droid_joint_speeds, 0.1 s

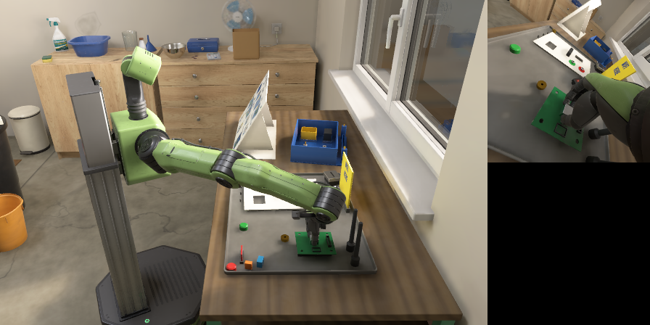R joints -53 117 29 98 63, 404 -609 57, 1 -1 -100, 44 90 -1, 19, tips 15 29 124, 24 63 125, 6 63 125, -10 42 56. Torso joints 441. Base. Camera -141 -1349 825, 35 80 -49, 91 -42 -2

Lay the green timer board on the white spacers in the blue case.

[0.06, 0.12, -0.25, 0.15, 0.16, 0.96, 0.000, 0.000, 0.000, 0.000, 0.000, 0.000, 0.000, 0.000, 0.000, 0.000, 0.000, 0.000, 0.000, 0.000, 0.000, 0.00]
